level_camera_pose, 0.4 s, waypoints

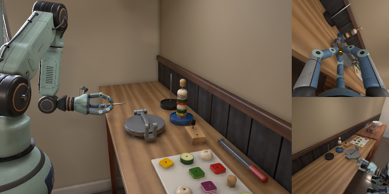R -163 379 933, 98 11 15, 18 -48 -86, 9, tips 0 -13 146, 13 7 146, -9 5 146. Base. Camera 1311, -1 35 94, 100 2 0
R459595483598511515518452414009t500500500i500500500m500500500 B500500500

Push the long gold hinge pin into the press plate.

R459595483598511515518451415011t501521487i476483481m524486482 B498476500
